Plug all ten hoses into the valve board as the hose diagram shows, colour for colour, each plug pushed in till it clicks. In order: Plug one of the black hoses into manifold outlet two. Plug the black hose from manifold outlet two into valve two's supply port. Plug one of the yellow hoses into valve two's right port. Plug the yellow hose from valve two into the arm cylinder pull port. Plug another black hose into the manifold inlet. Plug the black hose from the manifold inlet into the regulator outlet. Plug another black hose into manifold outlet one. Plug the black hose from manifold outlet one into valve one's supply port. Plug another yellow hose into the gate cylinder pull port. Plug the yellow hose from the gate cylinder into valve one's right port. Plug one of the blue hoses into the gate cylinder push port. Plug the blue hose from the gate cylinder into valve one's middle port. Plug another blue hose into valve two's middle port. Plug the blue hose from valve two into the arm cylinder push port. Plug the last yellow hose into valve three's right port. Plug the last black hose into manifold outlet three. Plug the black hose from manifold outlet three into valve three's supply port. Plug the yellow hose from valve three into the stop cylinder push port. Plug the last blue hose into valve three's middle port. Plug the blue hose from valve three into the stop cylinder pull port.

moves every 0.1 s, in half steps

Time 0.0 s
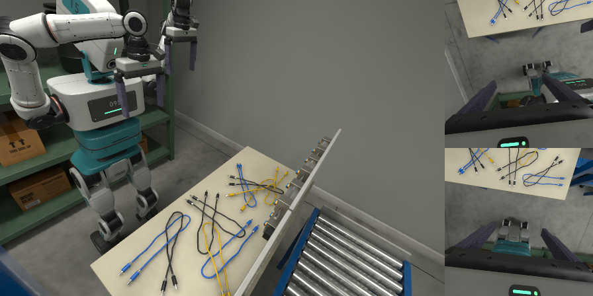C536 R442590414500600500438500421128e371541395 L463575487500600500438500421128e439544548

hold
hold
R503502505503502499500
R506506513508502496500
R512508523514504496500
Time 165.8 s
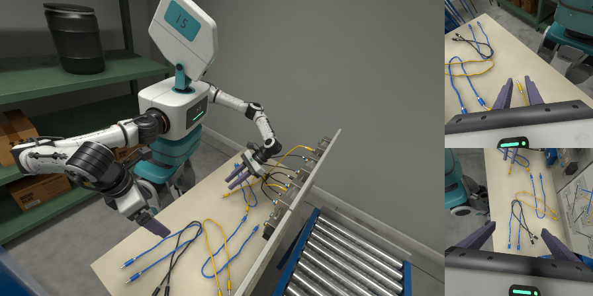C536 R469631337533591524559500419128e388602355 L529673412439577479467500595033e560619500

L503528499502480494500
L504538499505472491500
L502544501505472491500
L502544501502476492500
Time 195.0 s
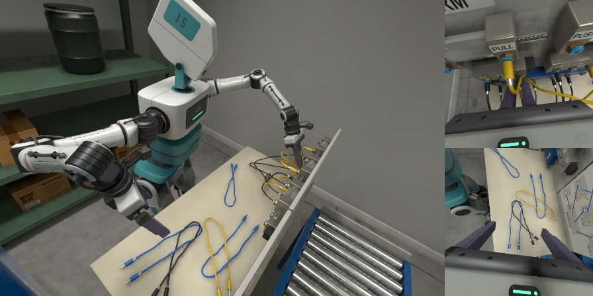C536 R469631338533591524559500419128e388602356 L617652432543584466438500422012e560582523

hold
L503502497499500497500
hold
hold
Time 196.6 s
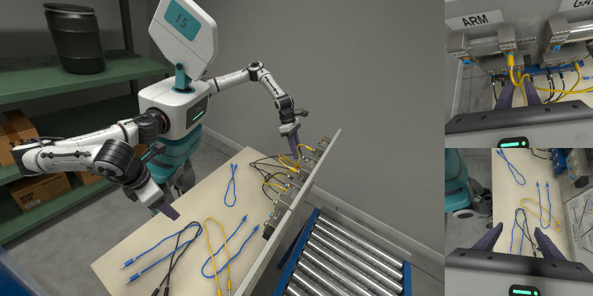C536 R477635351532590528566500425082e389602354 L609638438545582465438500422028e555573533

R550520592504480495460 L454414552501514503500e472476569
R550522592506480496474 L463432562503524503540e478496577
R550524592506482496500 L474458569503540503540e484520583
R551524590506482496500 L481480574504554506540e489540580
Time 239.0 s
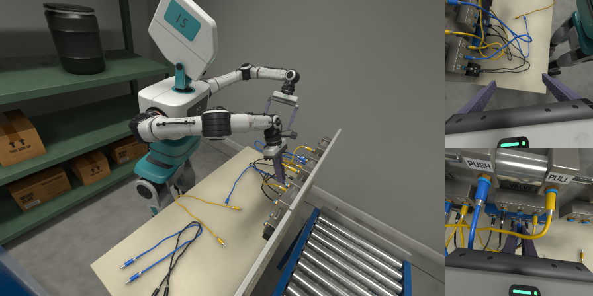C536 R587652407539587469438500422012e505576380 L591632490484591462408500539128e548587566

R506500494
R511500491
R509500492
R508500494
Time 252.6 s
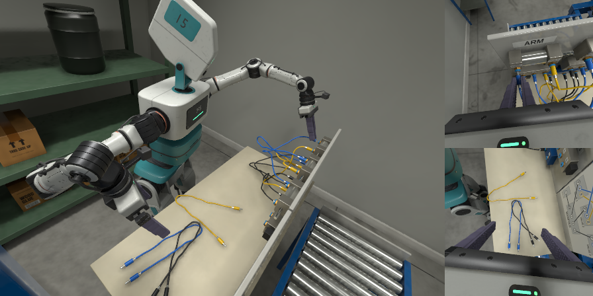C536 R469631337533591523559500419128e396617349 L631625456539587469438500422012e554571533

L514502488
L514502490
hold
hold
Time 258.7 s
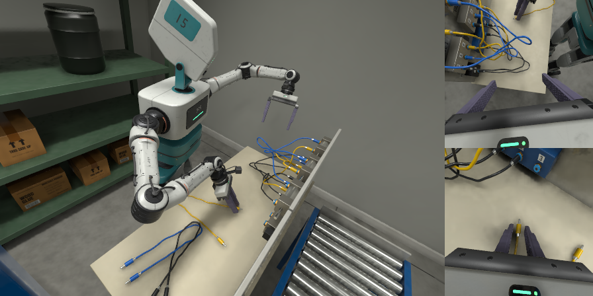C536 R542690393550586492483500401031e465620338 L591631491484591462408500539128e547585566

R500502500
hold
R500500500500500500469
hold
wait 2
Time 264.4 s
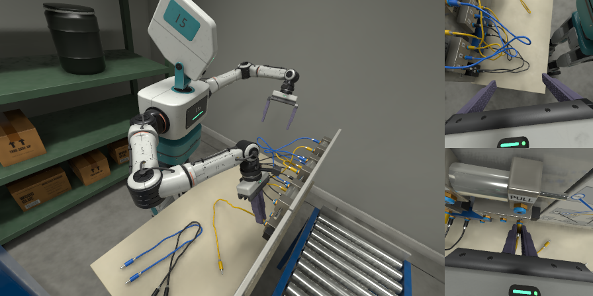C536 R555652354535590473438500421012e466603338 L590631491484591462408500539128e547585566

R508498494496502494500
hold
hold
hold
R503498497
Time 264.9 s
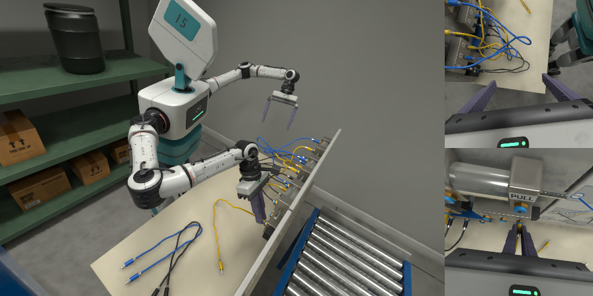C536 R555652354536589471438500422012e466603338 L590631491484591462408500539128e547585566

R497498501499500497516
R497498501499500497500
hold
hold
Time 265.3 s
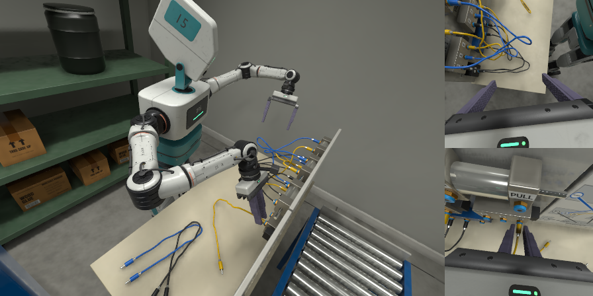C536 R555652354537588470438500422028e465604337 L591631491484591462408500539128e547585566

R497498501
R497492503
R489480507
R474458517500502500500
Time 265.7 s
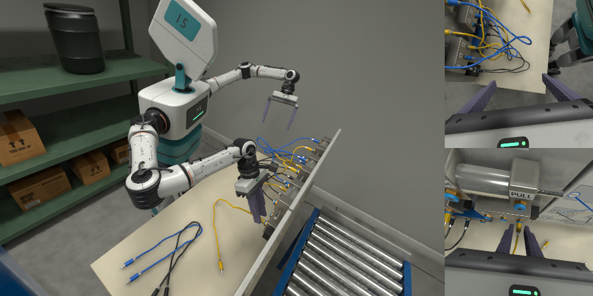C536 R554650355538588470438500422028e464603337 L591631491484591462408500539128e547585566

R453444521500508500500
R426456516498522499500e474474496
R404478505498534499506
R395504485498548499500
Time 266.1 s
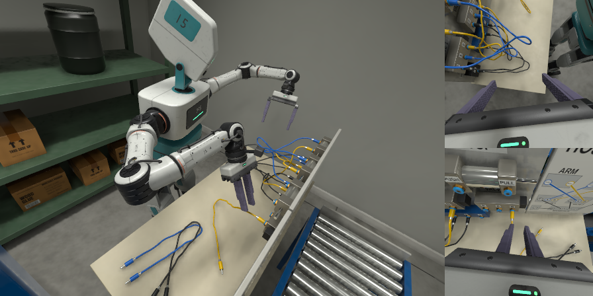C536 R538641358534587464427500432028e459599336 L591631491484591462408500539128e547585566

R395524468496558499500
R404538452496562499500
R418546436496564501500
R441550420496562501500
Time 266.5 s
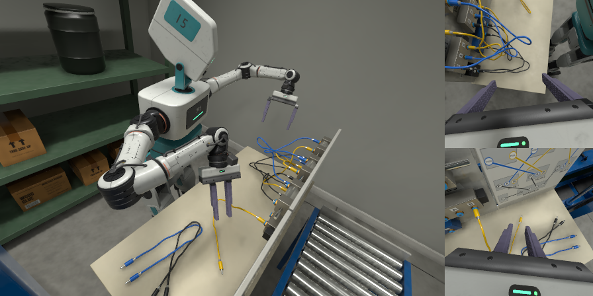C536 R518648348516585450404501471034e450602334 L591631491484591462408500539128e547585566

R463552413496558501500
R482552410496552501500e496514499
R495546417496544501500e508508501
R500530441496528501500
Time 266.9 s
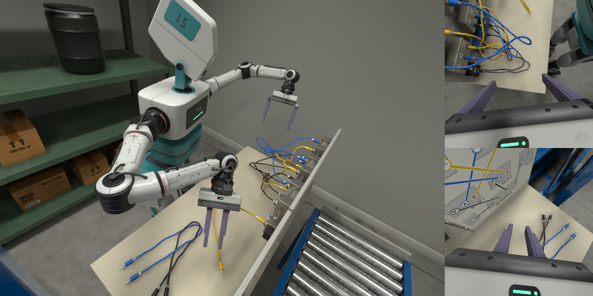C536 R513658329494584446401500511034e449605334 L591631491484591462408500539128e547585566

R502516469497514501500
R504506489
hold
hold
R500500500
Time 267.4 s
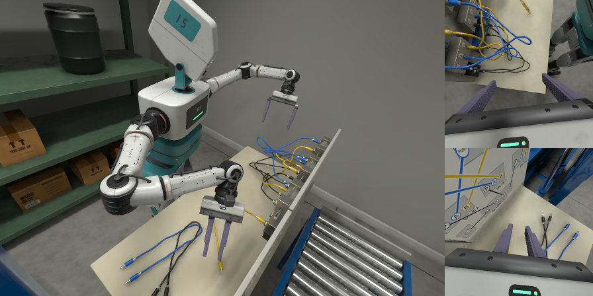C536 R513661325490583445401499517034e450606334 L591631491484591462408500539128e547585566

B500500499
B500500490
B500500474
R499502497 L499500497 B500500457
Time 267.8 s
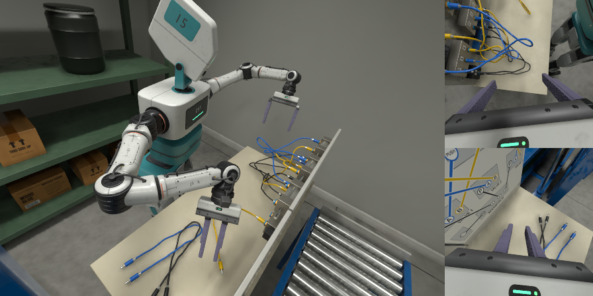C536 R508661323488583445402500520034e445606334 L591631486483591463409500542128e550585563

R497502497501502498500 L499500496 B500500445
B500500439
B500500440
L500500500 B500500447
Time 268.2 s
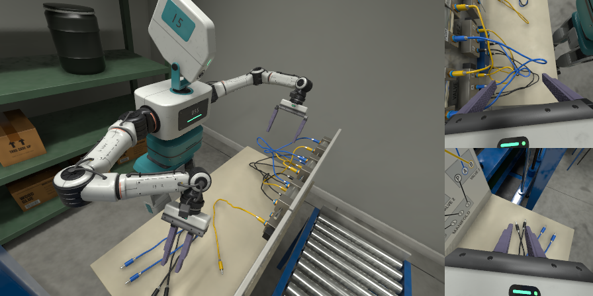C536 R480661315479583449408500538034e420606338 L591631460476591467418500558128e565585543

B500500459
B500500475
L501500503
R504498501 L501500503
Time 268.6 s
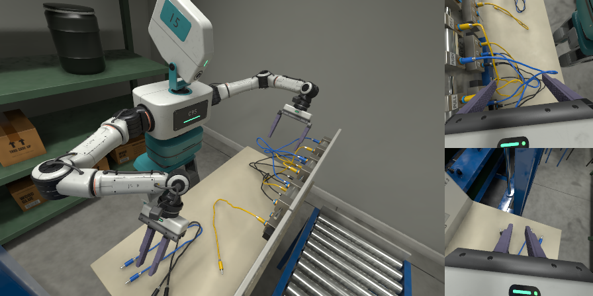C536 R466661313475583451411501546034e408606341 L590631449474591469423500564128e571585534

hold
hold
hold
R506508496500498500500 L500498506500498500500
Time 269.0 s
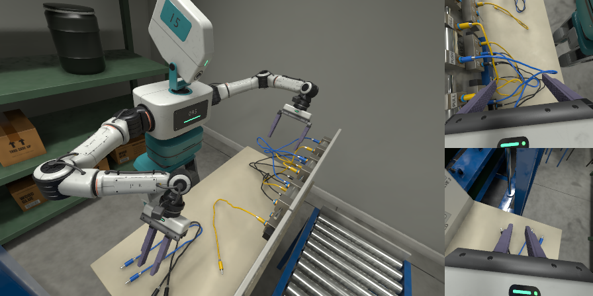C536 R467661313475583451411500546034e409606341 L590631449474591469423500564128e570585534

R512520489 L501496517500496500500
R519538481499494502500 L500492538500492500500
R525552474497492501500 L501488561500488500500
R521544479498494499500 L503490583500484500500
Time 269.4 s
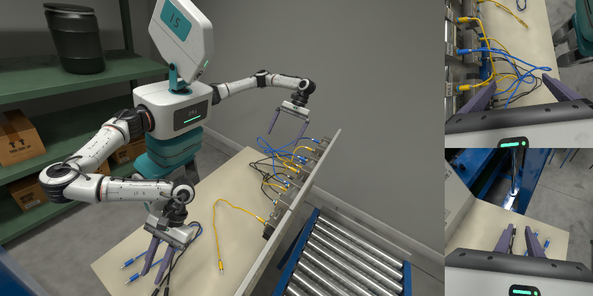C536 R471668309476583449409500542034e413609340 L590630458476591467420500559128e568587542

R514528488500496500500 L502494593500480500500
L500498599500480500500
L501504597502480501500
R500500500 L502510587502482501500
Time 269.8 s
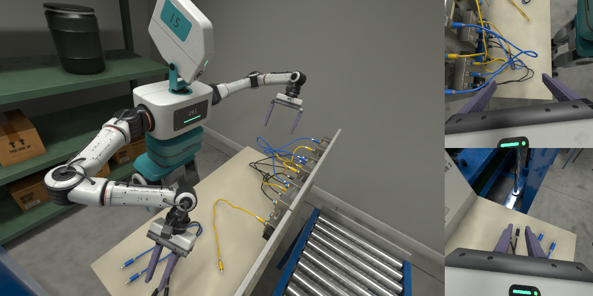C536 R473672308477583449409499541034e414610340 L590629479482591463411501546128e560596559

L502512574502486501500
L501512549502492501500
L500506525502496501500
L501502511502498501500
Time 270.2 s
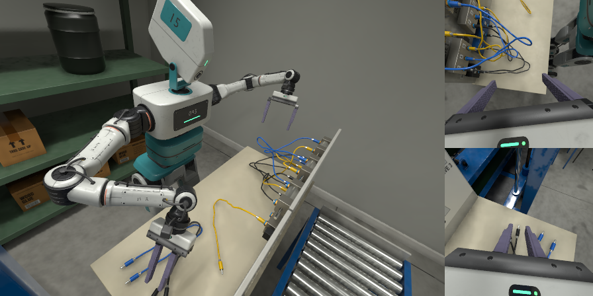C536 R473672308477583449409500541034e414610340 L591631490484591462408500539128e555602566

hold
hold
hold
R497512501500500500490
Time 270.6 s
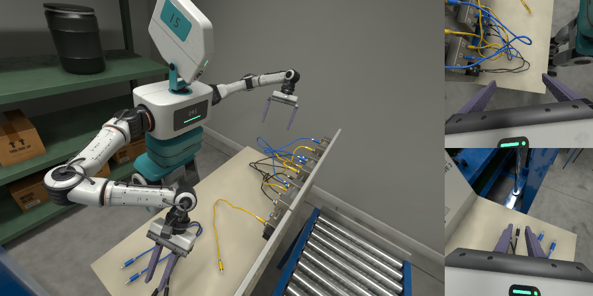C536 R473672308477583449409500541034e414610340 L591631491484591463408500539128e555602566

R497520501
R497516501
R498510499
R496532501498500499500
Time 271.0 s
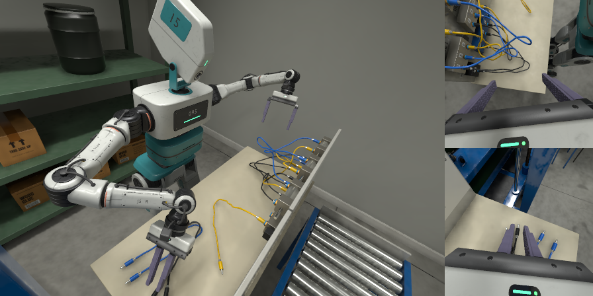C536 R473676308477583448409500541024e414611340 L591631491484591463408500539128e555602566

R493556502
R495560503
R499548502e506510500
R500530500
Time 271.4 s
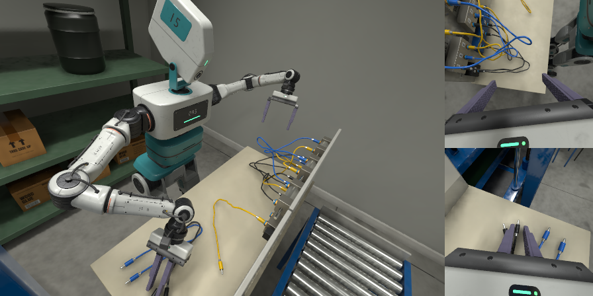C536 R472688308477582448409500541024e414615341 L591631490484591463408500539128e555602566

R500516500
R499508502
R500502500
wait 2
R503500499
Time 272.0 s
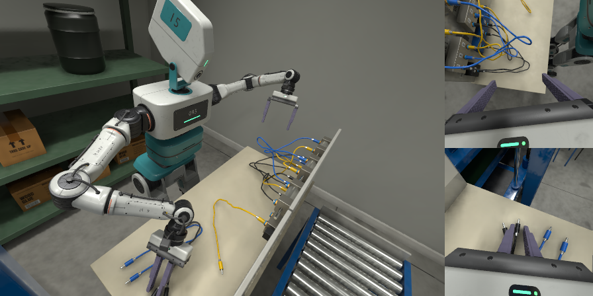C536 R472689308477582448409500541024e414615341 L591631491484591463408500539128e555602566

R505500497500500500476
R505500497
hold
hold
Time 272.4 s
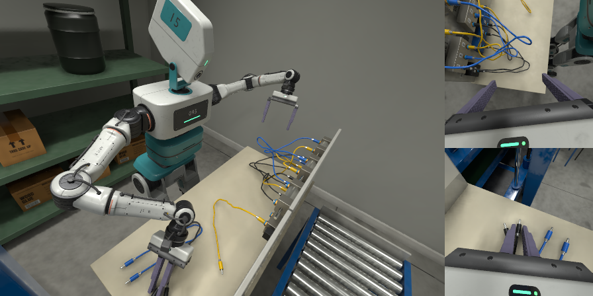C536 R473689308477582448409500541013e415615340 L591631491484591463408500539128e555602566

hold
hold
R500498500
R500490500
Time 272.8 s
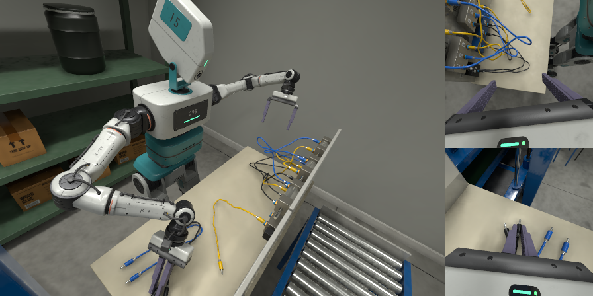C536 R473689308477582448409500541012e415615340 L591631491484591463408500539128e555602566

R500478500
R500458500
R500444500
R500452500
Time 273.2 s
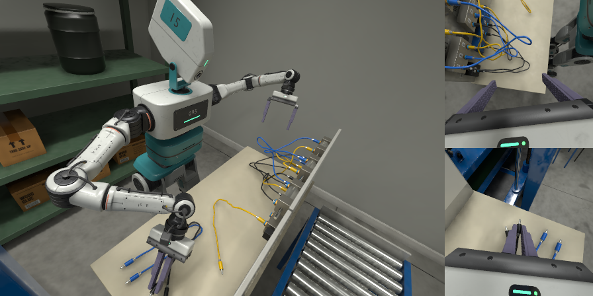C536 R473679308477582448409501541012e414613340 L591631491484591463408500539128e555602566

R499472502
R500488500
hold
hold
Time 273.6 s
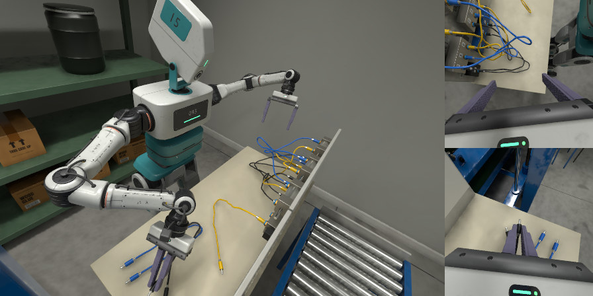C536 R473677308477582448409500541012e414612340 L591631491484591463408500539128e555602566

R500500500
hold
hold
hold
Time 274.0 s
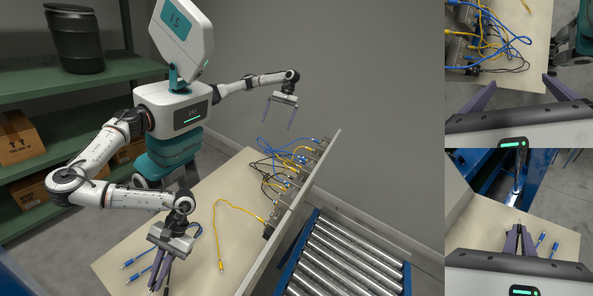C536 R473677308477582448409500541012e414612340 L591631491484591463408500539128e555602566

hold
hold
R501490503500496500500
R503476505500490500500
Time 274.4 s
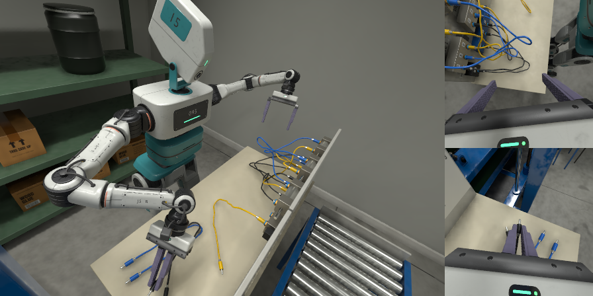C536 R473675308478582447408500539012e413612340 L591631490484591463408500539128e555602566

R508448513500478500500
R515420519500466500500e471470505 Le500502500
R517400524502458501500e464466507
R518390529502452501500e461468511
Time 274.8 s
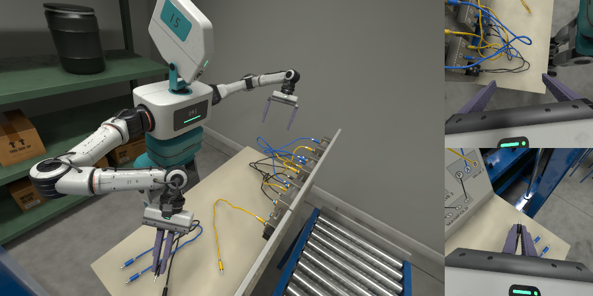C536 R476657313494583444401500512012e407606342 L591631491484591463408500539128e555602566

R520386529500450500500e469470511
R522384530499450502500e474474509
R522384530499450502500e480472508
R521384532500450500500
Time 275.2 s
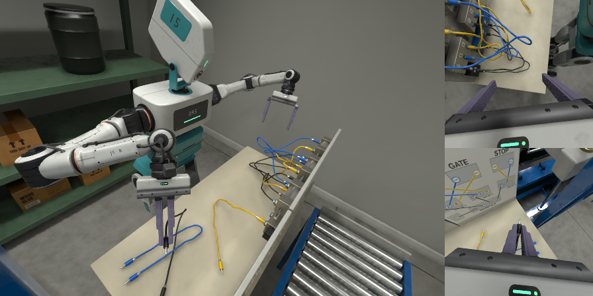C536 R481631320515582445404500473012e400600344 L591632491484591463408500539128e555602566

R523386535502450501500
R523388539502450501500
R528392545500450500500
R532394550500450500500
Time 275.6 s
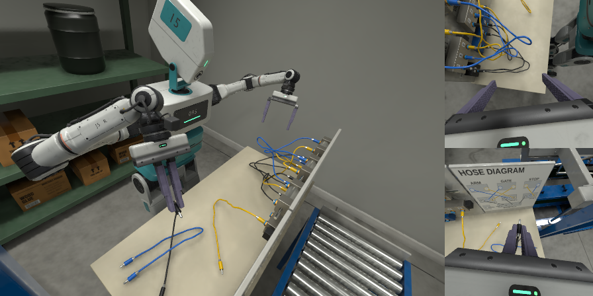C536 R486606330535583456421500439012e401594344 L591631491484591463408500539128e555602566

R533394555500450500500e531454502
R533394555500450500500
R531396554500450500500
R531398554500450500500e536440513
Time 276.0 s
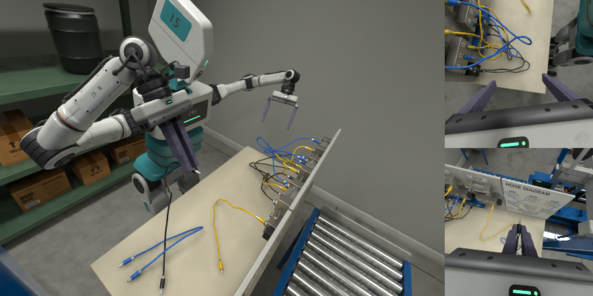C536 R493583342549583473451500413012e410584345 L591631490484591463408500539128e555602566

R532396557498450499500e526428525
R530394558499450497500e528424532
R530394556501452498500e539426536
R531396554501452498500e545426542
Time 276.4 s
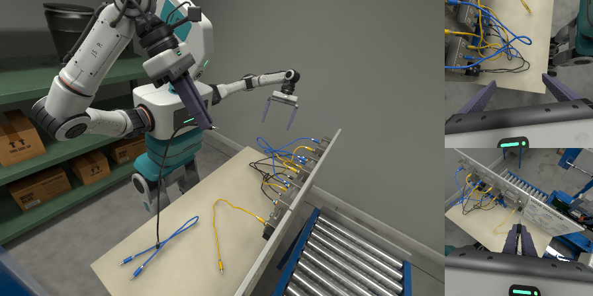C536 R499559355556583493487501401012e417567352 L591631491484591463408500539128e555602566

R528406551498456499500e543428549
R522420543499462497500e546440548
R514446528501474498500e537462535
R510472514500486500500
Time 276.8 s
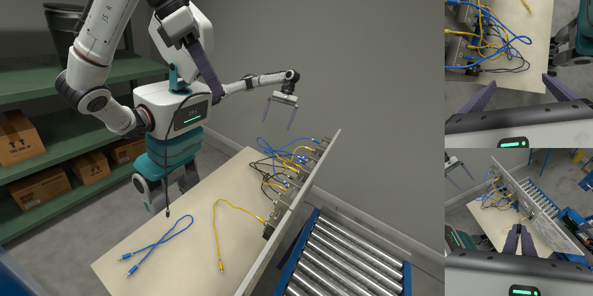C536 R504544363556583507512501401012e427554362 L591631491484591463408500539128e555603566

R505490504
hold
hold
hold
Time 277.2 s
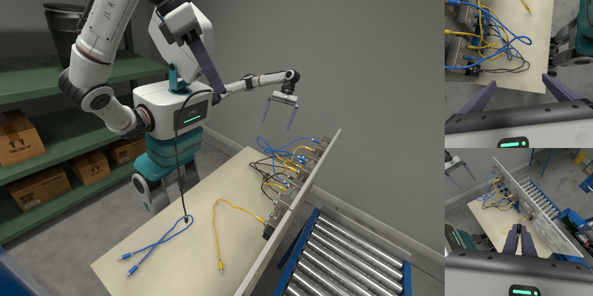C536 R504544363556583507513500401012e428553363 L591631491484591463408500539128e555602566

R500500500500500500500
hold
hold
R503508503500502500500
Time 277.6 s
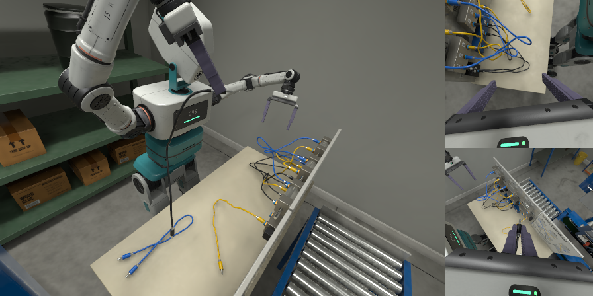C536 R504544364556583507513500401012e428553363 L591631491484591463408500539128e555602566

R508518507500504500500
R520538517500510500500
R529560528500516500500
R537578537500520500500
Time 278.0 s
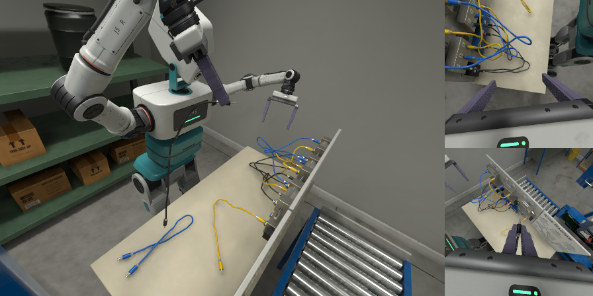C536 R509554368557582501503499400012e426557359 L591631491484591463408500539128e555602566

R541584543502520501500e485522481
R541588543502520501500
R539588542502520501500
R539590542502522501500
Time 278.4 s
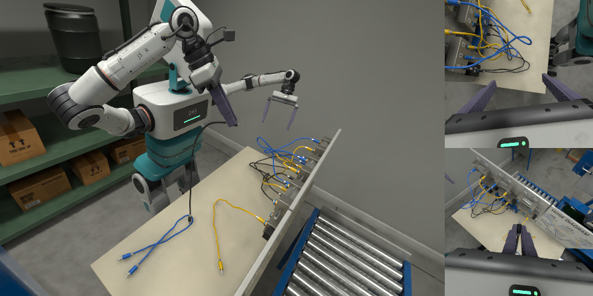C536 R518574378556582492487500401012e425561355 L591631491484591463408500539128e555602566

R541590543500522500500
R539590542500520500500e524496503
R540588540500520500500e529492509
R538588539501520498500e541492511
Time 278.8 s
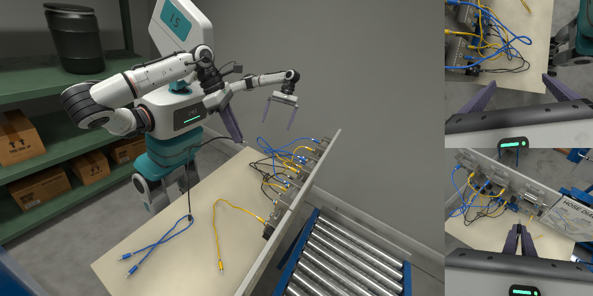C536 R527594387554582482470499404012e431560356 L591631491484591463408500539128e555602566

R538590539503520499500e550492514
R538592539502520501500
R538592539500520500500
R536590539500520500500
